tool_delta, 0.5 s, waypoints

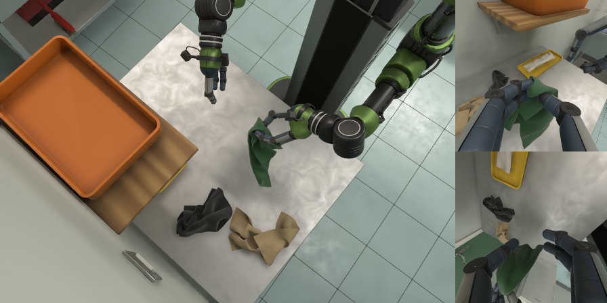R -38 1033 482, 8 92 -39, 25 36 90, 38, tips 0 -28 146, 12 26 146, -12 27 146. L 87 1014 357, -85 53 -6, -7 0 100, 0, tips 0 6 145, 12 -6 147, -12 -6 147. Base. Camera 2141, 0 96 28, 100 0 0

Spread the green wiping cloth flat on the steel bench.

R500500500500500500498t500501500i500499500m500499501 L502500498t500474485i500521489m500522488 B500500500
